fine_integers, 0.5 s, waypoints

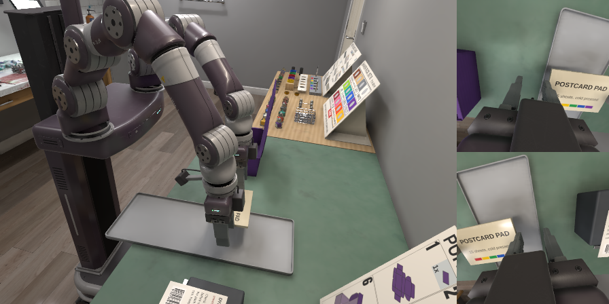R 487 -360 90, 12 3 -99, 0 -100 -3, 43. L 489 -157 87, 10 -5 -99, -1 -100 5, 43. Base. Camera 563 -820 574, -15 85 -51, 98 20 5
48706,-36043,8981,-31061,69,-1801,4340,48910,-15652,8682,30896,-89,1622,4327,0,0,0

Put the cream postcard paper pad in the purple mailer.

45351,-26156,10715,-30887,11,-1588,4563,45228,-6342,10790,30801,-186,1550,4550,54,-83,4
